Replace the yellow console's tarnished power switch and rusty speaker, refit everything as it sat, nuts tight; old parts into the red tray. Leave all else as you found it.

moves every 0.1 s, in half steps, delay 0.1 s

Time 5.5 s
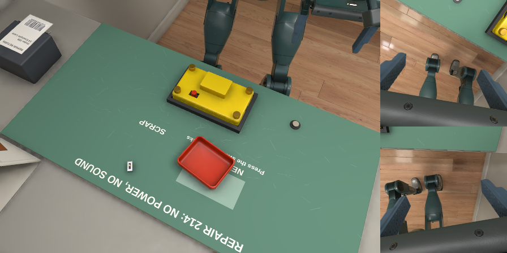C561 R478605407501600500402501522110e431562465 L568611356499600500402499522110e640567379

hold
B504501497
B515503488
B529506477
B543508466
B552510459
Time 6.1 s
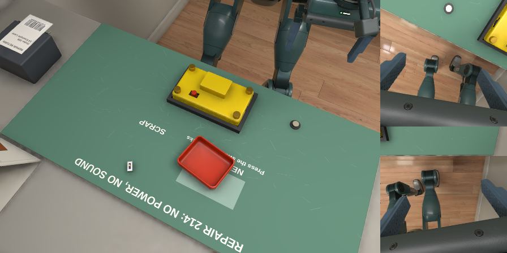C561 R474605401501600500404501528110e430562462 L561611345499600499404499528110e633567363

B557510455
B558510454
B555510457
B547509462
B536507471
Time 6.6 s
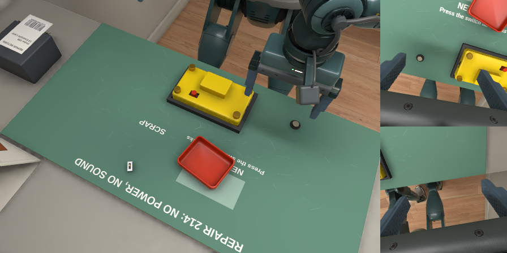C561 R460606386501600500410501543110e427562454 L537611317499600500410499543110e611567323

B522504481
B508501493
hold
hold
hold
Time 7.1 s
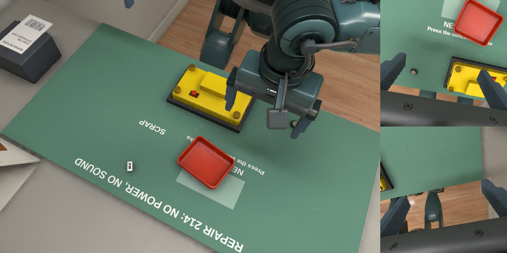C561 R457605385501600500411501546110e426562453 L531611313499600500411499546110e606567316

hold
hold
R502500499500504500460 L501500502500504500460
R508506493500526500460 L501504507500524500460
R515512484500554500460 L502510514500550500460
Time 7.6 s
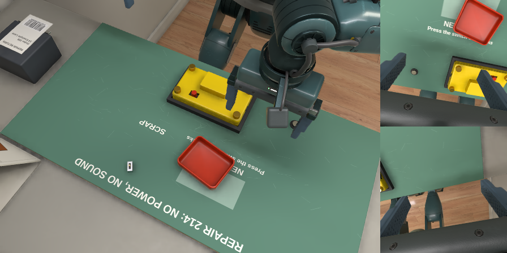C561 R457606384501600500415501553099e426561452 L531612313499600500415499553102e606567316

R523518477500578500460 L501514520500576500460
R527520474500596500460e505478466 L503516524500592500460
R529522472500604500460e507474465 L504516526500598500460
R528520471498606501460e508476464 L504516529500600500460
R528522471498606501465e508480461 L504518529502602499463
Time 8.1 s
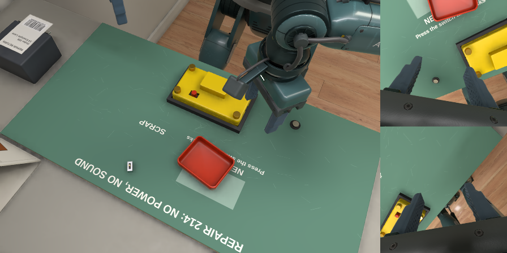C561 R465611377500600500486500599054e428556443 L532616320499600500481500598057e607571315

R529522472499606498500e511480461 L502518527502602499500
R530522471499606498500e513478460 L502516527500602500500
R530520471498604501500e514476458 L504516529500600500500
R529520472498604501500e516478457 L502516527500600500500
R529522472499606498500e517480459 L502518527501602502500
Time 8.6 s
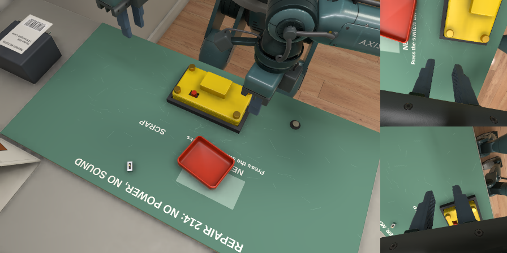C561 R472617370500600500567500574028e430551434 L533620326500600500561500579029e607574315

R528522471499606498500e520480459 L502518527501600502500
R529522472500606500500e523480456 L504516526500600500500
R530520471498606501500e526478456 L505516527500600500500
R530522471497606500500e528478457 L504518529502602499500
R529522472497604500500e530480458 L502518527500602500500
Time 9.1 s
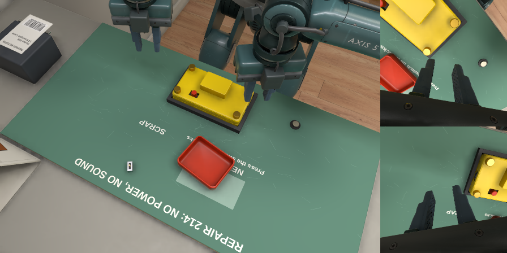C561 R481623362500600500597500475028e438544419 L534625334500600500599500487029e606579315

R528522471499604498500e531480457 L502516527500600500500
R529520472500606500500 L504516529500600500500
R529520472500606500500 L505516527503600500500
R529522472498604501500e527500458 L504518526503600500500e496508501
R528522471497604500500e525504459 L502516527501600502500
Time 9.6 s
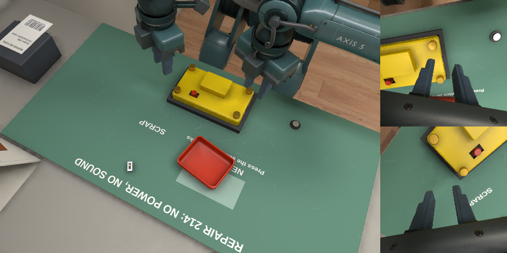C561 R487629355500600500543500410028e445540410 L535629341500600501556500417029e605581315

R527520474497602500500 L501516526500596500500
R526518475499592498500 L504514523500586500500
R520514480500570500500 L504510517500566500500
R511510488500544500500 L501506510501540502500
R506504495500522500500 L500504506500520500500
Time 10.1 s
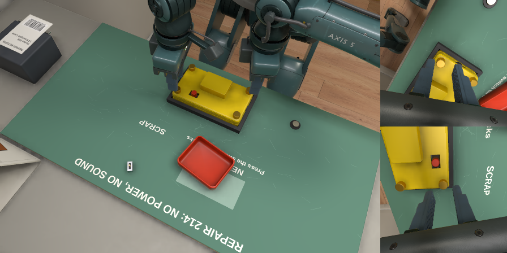C561 R494634348500600500463500407028e455539399 L535633347500600500482500402029e603584315

L500502503500506500500
L500500500
hold
hold
hold
R498512501499518498500 L496510501500506500500
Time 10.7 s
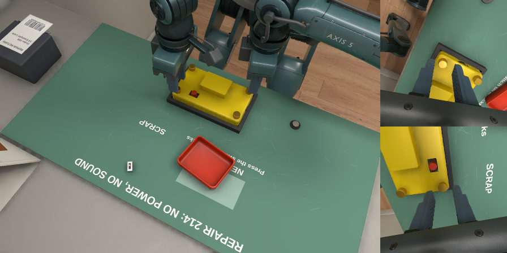C561 R494634348500600500460500408028e455539399 L535633347500600500479500402029e603584315

R500524503499534498494 L493522501500512500494
R500526503499530498500 L493524501500512500500
R500522500500518500500 L497522500500508500500
R500520500500510500500 L498518501
R502516499 L500516500
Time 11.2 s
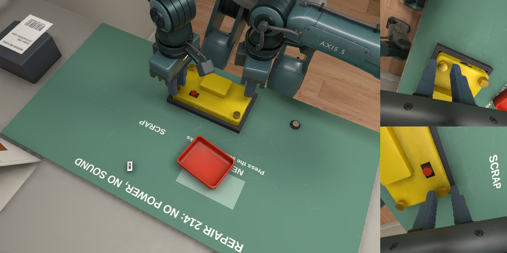C561 R494640349501600500442500419022e456540397 L534639347500600500472500404023e602587315

R500508500
hold
R500500500
hold
R500500500500492500478 L500500500500492500478
R500500500500450500500 L500500500500452500500
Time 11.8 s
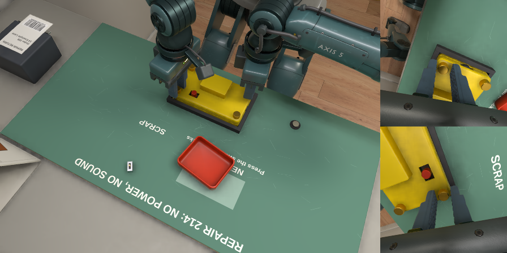C561 R494641349501600500442500419022e456540396 L534640347500600500472500404023e602587315

R500500500500406500500 L500500500500406500500
R500500500501382502500 L500500500498382501500e498500501
R500500500501378502500 L500500500498378501500
R500500500500380500500 L500500500500380500500
R500500500500380500500 L500500500500378500500
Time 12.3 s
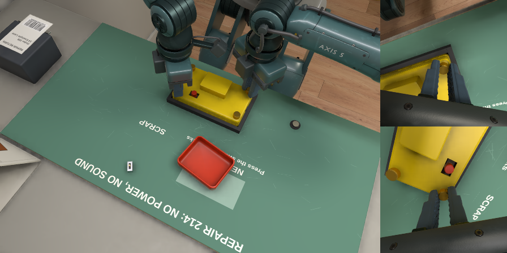C561 R494641349501600500539500408015e450548397 L534640347499600500567500426014e602589315

R500500500500378500500e484520503 L500500500500378500500
R500500500500378500500 L500500500500380500500
R500500500500380500500 L500500500500380500500e496498501
R498500501501380502500 L500500500500378500500
R498500501500380503500 L500500500500380500500
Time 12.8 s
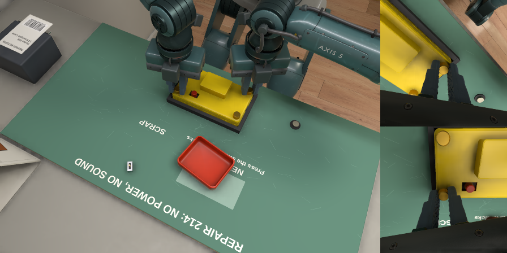C561 R494641349501600500599499484015e446553398 L534640347499600500598501518014e602590315

R500500500498380501500e491516502 L500500500502380499500
R499500498501378502500 L500500500502378499500
R499500498501378502500 L500500500500378500500
R500500500500378500500e493514501 L500500500500378500500
R498500501500380500500 L500500500500380500500
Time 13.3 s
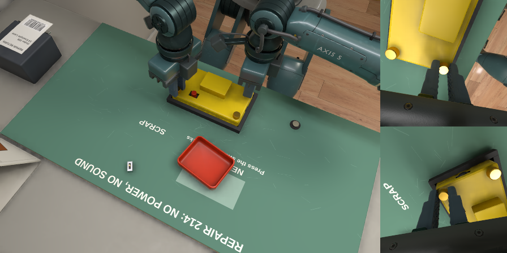C561 R494641349501600500547500588015e443559398 L534640347499600500516500599014e602592315

R500500500500380500500 L501500502500380500500e498504501
R500500500501378502500 L500500500502378499500
R500500500500378503500 L502500499502378499500
R500500500501380502500e496510501 L502500499500380500500
R500500500501378502500 L500500500499378498500e502502499
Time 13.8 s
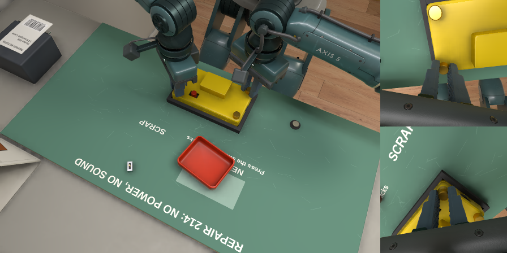C561 R494641349501600499451501587015e442562398 L534640347499600500425499566014e602594316

R498500501501378502500 L500500500499378498500
R498500501501380502500 L500500500500380500500
R500500500501380502500 L501500502500380500500
R500502500501378502500e500510497 L501500502500378500500
R500502500501388502500 L500500500500388500500
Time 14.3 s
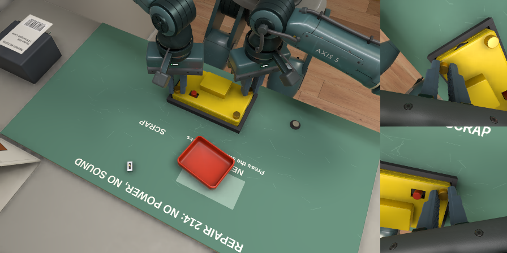C561 R494641349501600500402501482015e441566399 L534640347499600500413499451014e602597316

R500502500501430502500 L500500500500428500500
R500502500500474500500
hold
L500500500500500500500
hold
R500502500500508500510 L500500500500508500510
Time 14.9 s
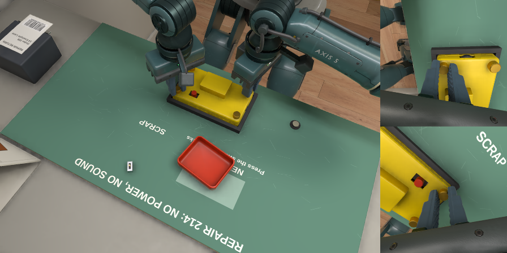C561 R494641349501600500412501452015e440567399 L534640347499600500433500426014e602598316

R500502500500548500506 L500500500500550500507e499488498
R500500500500592500500e504486499 L500500500500594500500
R500498500500614500500 L500500500500616500500
R500498500499618498500 L500500500500620500500
R500500500499616498500e503490500 L500500500500620500500
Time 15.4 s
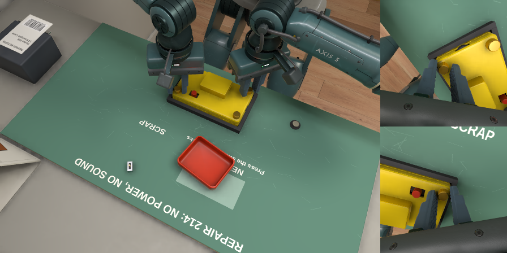C561 R494641349501600500402501517021e441565399 L534640347499600500401499486021e602595316

R500500500500616500500 L500500500500622500500
R502500499500616500500 L500500500500620500500
R500500500499616498500e506484500 L500500500500620500500
R500500500499616498500 L500500500502620499500
R500500500500618500500 L500500500502620499500
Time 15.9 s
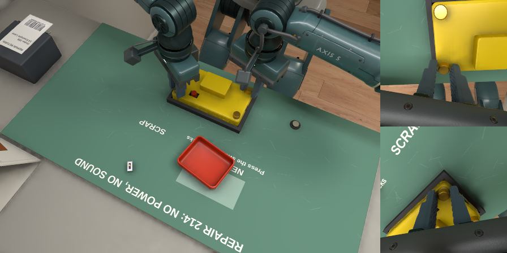C561 R494641349501600500470501595021e442561399 L534640348499600500445500583021e602593315

R500500500500618500500 L500500500500620500500e503488497
R500500500499616498500 L500500500500620500500
R500500500499616498500e508478501 L500500500500620500500
R500500500500616500500 L500500500501620502500
R500498500500616500500 L500500500501620502500
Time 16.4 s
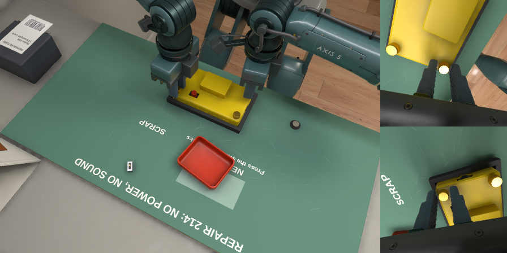C561 R494641349501600500570500571021e444557398 L534640347500600500551500586021e602591315

R500500500499618498500 L500500500500620500500
R500500500499616498500 L500500500500620500500e497490500
R500500500500618500500e513478497 L500500500500622500500
R500500500500616500500 L500500500500620500500
R500500500500616500500 L500500500500620500500
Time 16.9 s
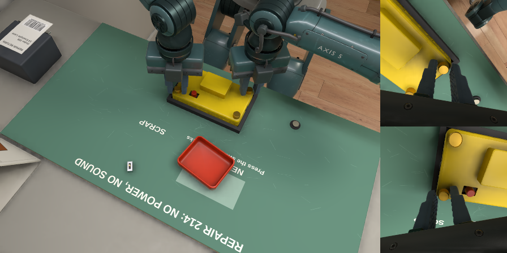C561 R494641349500600500596499471021e447552398 L534640347500600500600500492021e602589315

R500500500499616498500e517476498 L500500500501620502500
R500500500499618498500 L500500500501620502500
R501500502500616500500 L500500500500620500500
R500500500500608500500 L500500500500612500500e497488500
R499500498500570500500 L500500500500570500500
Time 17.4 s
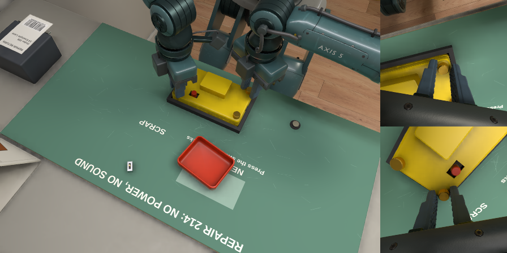C561 R494641349501600500529499404021e450547397 L534640348500600500547500412021e602589315

R500500500 L500500500500526500500
L500500500
hold
hold
hold
R500500500500450500479 L500500500500450500479
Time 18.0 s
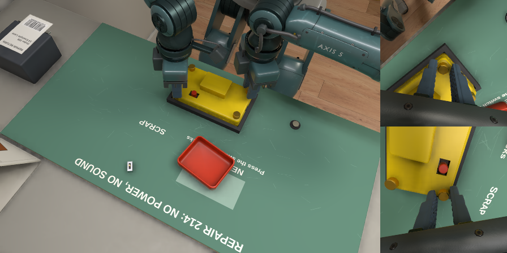C561 R494641349500600500499500400021e452545397 L534640347500600500517500401021e602587315

R500500500500400500500 L500500500498400501500
R500500500500382500500e481522503 L500500500498380501500
R500500500500380500500 L500500500500380500500
R500500500501380502500 L500500500500380500500
R500500500501378502500 L500500500500378500500
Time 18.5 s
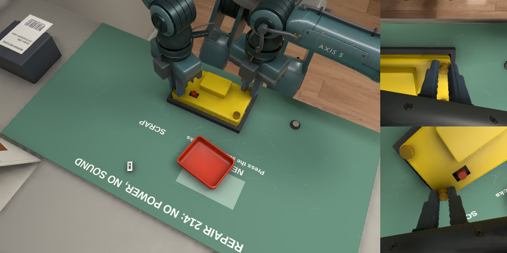C561 R494641349501600500579499439015e447552398 L534640348500600500589500454015e602589315

R500500500500380500500 L500500500500380500500e500500500
R498500501500380500500 L500500500500380500500
R498500501501378502500e491514502 L500500500500378500500
R500500500501380502500 L500500500500380500500
R499500498500380500500 L500500500500378500500
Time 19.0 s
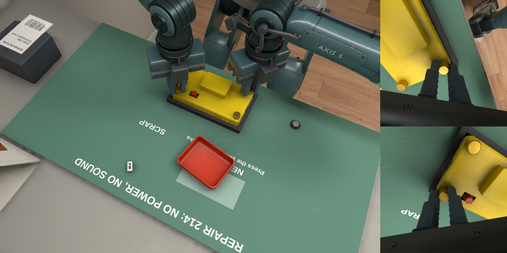C561 R494641349501600500590499544015e444557398 L534640347499600500580501560015e602591315

R499500498500380500500 L500500500500380500500
R500500500498378501500e496512501 L500500500500380500500e500502500
R500500500498378501500 L502500499500378500500
R500500500501380502500 L502500499500380500500
R500500500501380502500 L500500500502378499500
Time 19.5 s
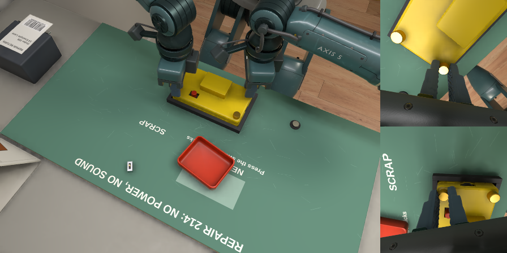C561 R494641349501600499499501600015e442562398 L534640347499600500481500598015e602592315

R498500501501378502500e496510501 L501500502502378499500
R498500501501378502500 L501500502500380500500
R498500501501380502500 L500500500499380498500
R498500501501380502500e497508500 L500500500500378500500e498504501
R500500500501378502500 L500500500500378500500
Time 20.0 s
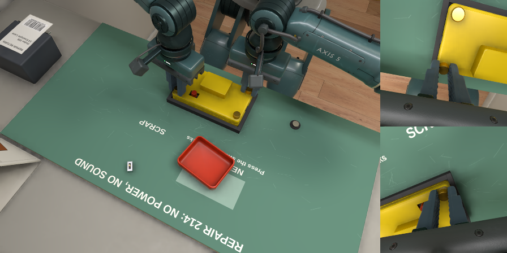C561 R494641349501600500415501553015e441565399 L534640347499600500407500537015e602595316

R500500500501378502500 L500500500500378500500
R499500498501378502500e497508500 L500500500500378500500
R499500498498388501500 L500500500500388500500
R500502500498430501500 L500500500500430500500
R500502500500474500500 L500500500500474500500
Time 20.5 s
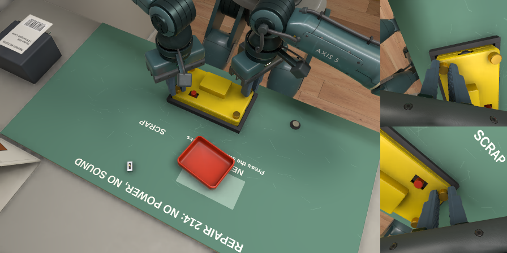C561 R494640349501600499418501442015e440567399 L534639347499600500430499428015e602597316

hold
hold
R500502500500550500510 L500500500500550500510
R500502500500600500506e504488499 L500500500500600500506e500486497
R500500500500620500500 L500500500500618500500
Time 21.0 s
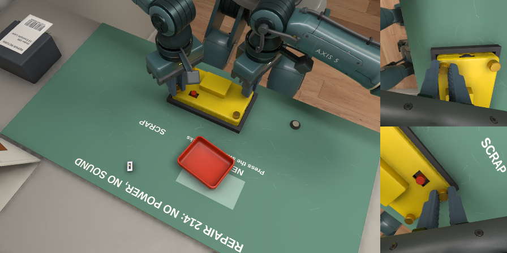C561 R494641349501600499409501459023e440566399 L534640347499600500417499444024e602596316

R500498500500620500500 L500500500500620500500
R500498500499620498500e503488500 L500500500500620500500
R500500500499620498500 L500500500500620500500
R501500502499622498500 L500500500500622500500
R500500500499620498500e507484499 L500500500500622500500
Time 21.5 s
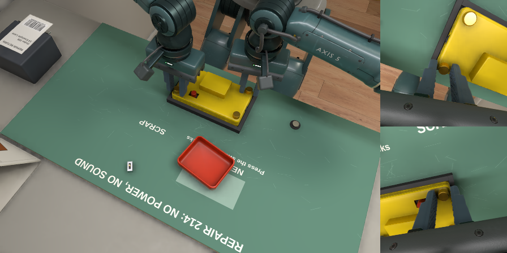C561 R494641349501600500424501565021e441564399 L534640347499600500413500550021e602594316

R500500500500620500500 L500500500500620500500
R500500500500620500500 L500500500500620500500e503488497
R500500500499620498500 L500500500500620500500
R500500500499620498500 L500500500500620500500
R500500500499620498500e507484499 L500500500500620500500
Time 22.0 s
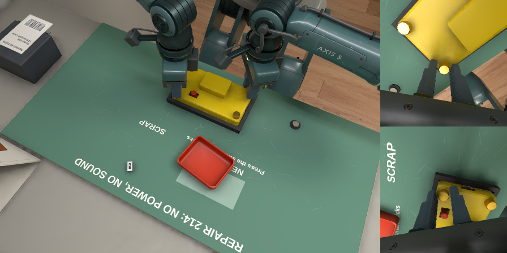C561 R494641349501600500525500597021e443560398 L534640347499600500507500600021e602592315

R500500500499622498500 L500500500500620500500
R501500502500620500500 L500500500500620500500
R501500502500620500500e511480498 L500500500500622500500
R502500499499620498500 L500500500500622500500
R500500500499620498500 L500500500500620500500e497488500
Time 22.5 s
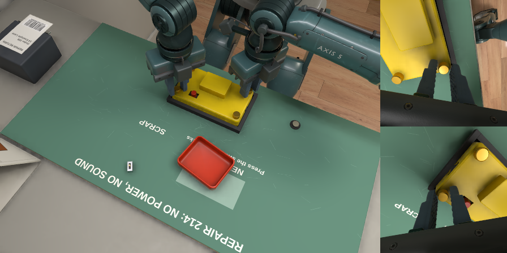C561 R494641349500600500598500519021e445555398 L534640347499600500593500536021e602590315

R500500500499620498500 L500500500500620500500
R500500500500622500500e516476497 L500500500500622500500
R500500500500622500500 L502500499500620500500
R500498500500620500500 L500500500500620500500
R500500500499618498500e519474497 L500500500500620500500
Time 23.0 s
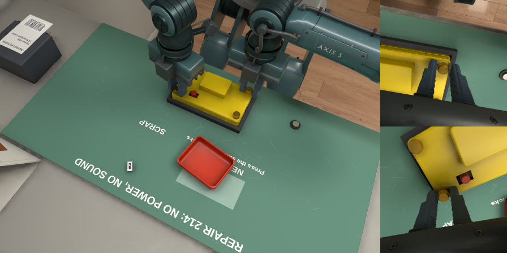C561 R494641349500600500560499420021e449549397 L534640347500600500574500432021e602588315

R500500500499612498500 L500500500501614502500
R500500500502572499500 L500500500501572502500
L500500500500526500500
R500500500500504500500
hold
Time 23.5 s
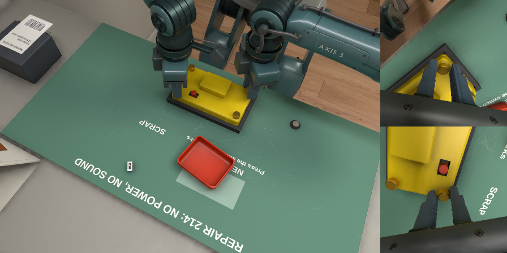C561 R494641349501600500499500400021e452546397 L534640347500600500517500401021e602588315

hold
R500500500500450500479 L500500500500450500479
R500500500500400500500 L500500500500400500500e500500500
R500500500500382500500 L500500500500382500500
R500500500500380500500e486520502 L500500500500380500500
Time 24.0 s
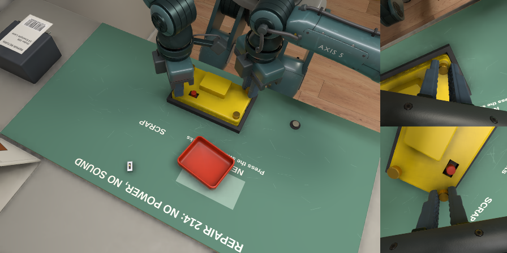C561 R494641349501600500544499410015e448550398 L534640348500600500560500420015e602588315

R499500498501380502500 L500500500500380500500
R499500498500378503500 L502500499499378498500
R500500500500380500500 L502500499499378498500
R500500500500380500500 L502500499499378498500e502498499
R499500498500378500500 L502500499500378500500
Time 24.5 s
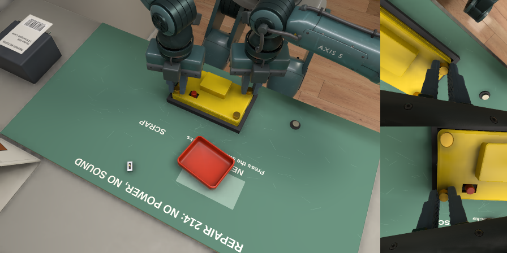C561 R494641349501600500600499500015e445556398 L534640348499600500598501519014e602590315

R500500500500378500500 L500500500500380500500
R500500500501378502500e494514500 L500500500500380500500
R500500500500378503500 L500500500502378499500
R500502500498380501500 L500500500502380499500
R500502500500382500500e496512501 L501500502500380500500
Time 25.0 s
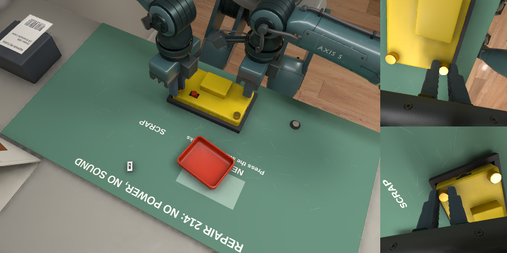C561 R494640349500600499542500591015e443560399 L534640347499600500525500597014e602592315

R501502502501380502500 L501500502500378500500
R501502502501380502500 L500500500500380500500e500502500
R500502500501378502500 L500500500502380499500
R500502500501380502500 L500500500502380499500
R500502500501378502500 L500500500500378500500
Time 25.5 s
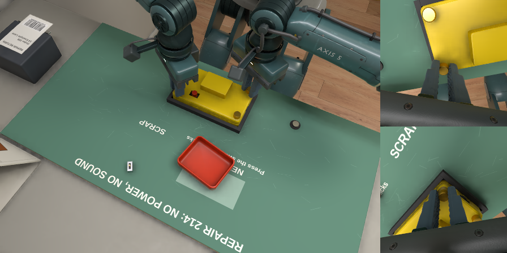C561 R494640349500600499437501577015e441564399 L534640347500600500424500565014e602594316

R500502503501380502500e497510500 L500500500500380500500
R498502501501380502500 L498500501500380500500
R498502501501380502500 L498500501499380498500e497504500
R498502501501380502500 L500500500499380498500
R500502500501388502500e500502500 L500500500500386500500
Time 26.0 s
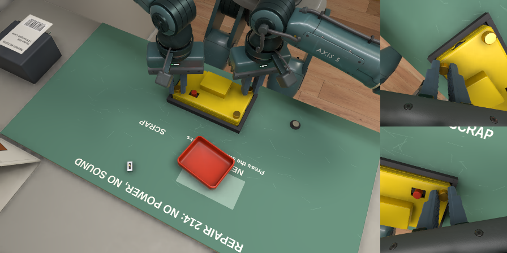C561 R494640349501600499403501477015e440567399 L534640347500600500408500460014e602596316

R500502500501428502500 L500500500500428500500
L500500500500474500500
hold
hold
R499502498500550500510 L499500498500550500510
